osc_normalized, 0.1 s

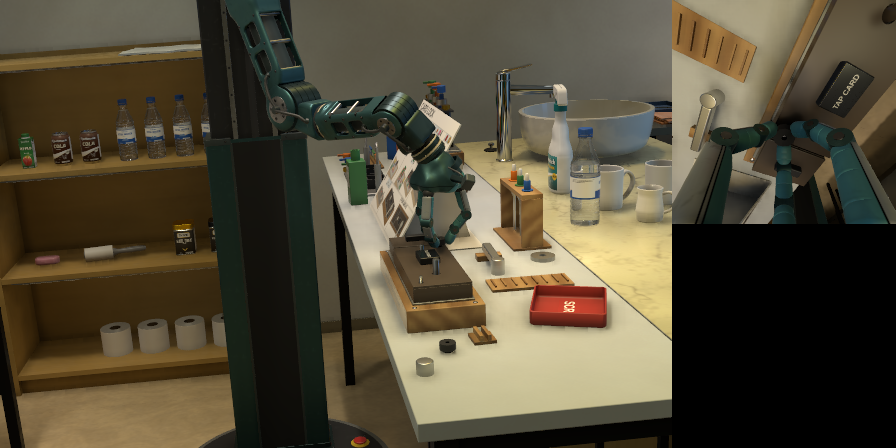R 383 328 911, 0 -1 -100, -8 -100 1, 19, tips 0 -18 152, 15 9 152, -16 9 152. Base. Camera 1933 43 1373, -96 6 -26, 8 99 -7

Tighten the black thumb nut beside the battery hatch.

[0.000, 0.000, 0.000, 0.000, -0.004, -0.173, 0.94, 0.000, -0.056, 0.025, 0.063, 0.037, 0.038, -0.062, 0.037, 0.037, 0.000, 0.000, 0.000]
